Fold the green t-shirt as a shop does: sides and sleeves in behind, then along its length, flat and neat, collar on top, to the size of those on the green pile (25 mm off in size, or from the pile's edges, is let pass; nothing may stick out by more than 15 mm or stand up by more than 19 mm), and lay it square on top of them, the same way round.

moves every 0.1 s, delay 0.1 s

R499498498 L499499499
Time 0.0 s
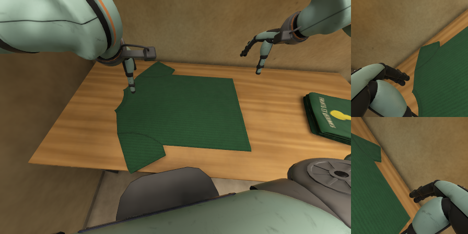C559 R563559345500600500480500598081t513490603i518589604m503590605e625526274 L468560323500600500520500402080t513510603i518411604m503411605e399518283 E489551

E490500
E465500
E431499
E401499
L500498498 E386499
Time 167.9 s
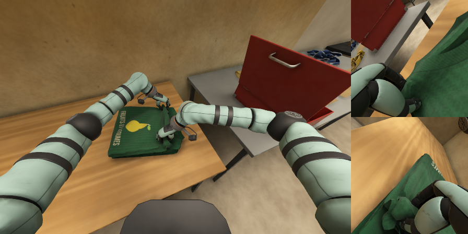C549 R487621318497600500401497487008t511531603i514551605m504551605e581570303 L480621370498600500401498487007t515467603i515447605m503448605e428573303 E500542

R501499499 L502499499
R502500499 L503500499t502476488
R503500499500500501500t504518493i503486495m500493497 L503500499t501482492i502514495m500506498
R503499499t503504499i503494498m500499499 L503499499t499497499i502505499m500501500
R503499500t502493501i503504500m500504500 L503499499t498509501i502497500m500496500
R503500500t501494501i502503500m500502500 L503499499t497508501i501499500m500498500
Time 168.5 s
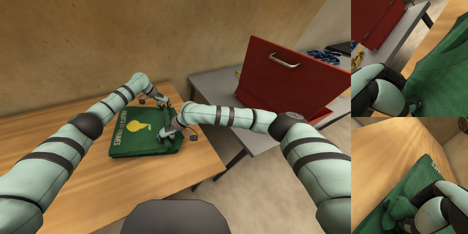C549 R488621318496600500401496487009t512530603i516551605m504552605e582570302 L481621370498600500401498487008t515468604i517447605m503448605e430573303 E500542

R503500499t501491500i502507500m499506500 L503499499t497512500i501494500m501494500
R503499499t501495500i502504500m499504500 L503499499500500501500t498507500i501497500m501497500
R502499499t501492500i501508500m499507500 L503499498t498510500i500494500m500494500
R502499499t500496500m500505500 L503498498t498506500i500498500m500498500
R502499499t500496500i500508500m500507500 L502498499t499508499i500495500m500496500
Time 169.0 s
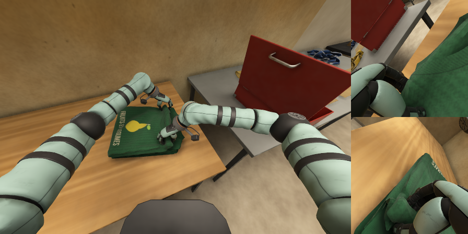C549 R489621318496600500401496487028t513519604i519559605m503559605e583570302 L483621370497600499401497487027t513482604i518442605m504441605e431572304 E500542

R502499499i500506500m500506500 L502499499i500497500
R503499499500500501500t500497500i500507500m500507500 L503499499t500506499i500495500m500495500
R503499500t500496500i499506500m501506499 L503498499t500505500
R502499500t500496500i499505500m501505499 L502498499t500505500i500495500m500495500
R502499499t500496500i499502500m501505499 L502498498t500505500i500496500m500496500
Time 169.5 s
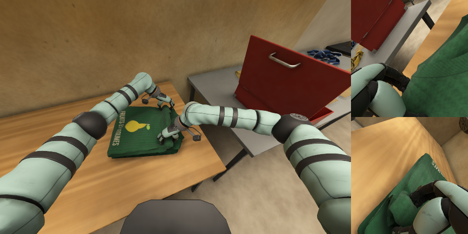C549 R491621318495600500401495487042t513514604i518569605m503569605e584571301 L484621371497600499401497487042t512490603i518436605m504436605e433572304 E500542

R502498499t500496500i500499500m500504500 L502498498t501505500i500496500m500496500
R502498499t500495500i500500501m500505500 L502499499i500496500m500496500
R502499499i500501500m500500501 L502499499500500501500t501504501i500496500m500496500
R503499499t500496500i500502500 L503498498t500504501i500496500m500496500
R503499500t500496500i500503500m500499501 L503498498i500496500m500496500
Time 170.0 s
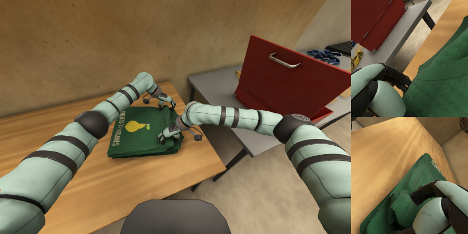C549 R492621319495600500401495487053t513508604i518572606m504575604e585570301 L486621371497600499401497487054t513496604i518430605m504430605e434572304 E500542

R502499499i500503500m500501500 L503498499t500503500i500496500m500496500
R502499499500500501500t500496500i500503500m499503500 L502498499t500503500i500496500m500496500
R502499499 L502498498t500504500i500495500m500495500
R502499499t500496500i500504500m499505500 L503498498
R503499499t500498500i500502500m500503500 L503499499t500504500i499496500m500496500
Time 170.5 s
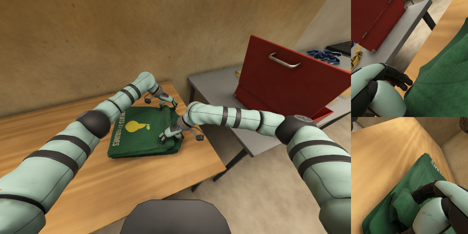C549 R493621319494600500401494487060t512503604i518576605m503577605e586571300 L487621371496600499401496487065t513502604i518424605m504424605e436571305 E500542

R503499499t500495500i500505500m500506500 L502499499m500497500
R502499499 L502498498
L501498498i500499500
R500498499i500501500m500499500 Lt500499500
Lt500498500
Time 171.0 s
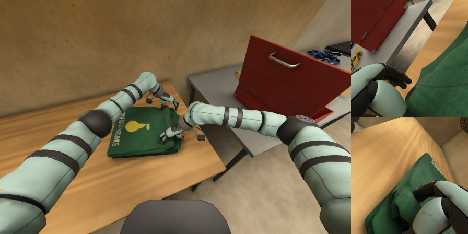C549 R494621319494600500401494487072t512498604i518582605m503583605e587571300 L488621371496600499401496487074t513506604i517419605m504419605e437571305 E500542

Ri500499500 Lt500497500
hold
R500499499 Lt500497499
L499498498
R499500500 Lt500498500
L499499498
hold
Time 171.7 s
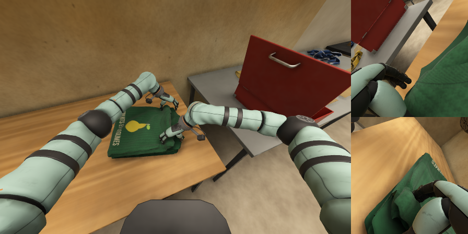C549 R494621319494600500401494487071t512497604i518581605m503581605e587571300 L488621371496600499401496487070t513502604i518419605m504419605e437571305 E500542

hold
Rm500499500
hold
R500495498 L499496498
R500489498500500499500 L498493497t500499501
R499484498 L498490496
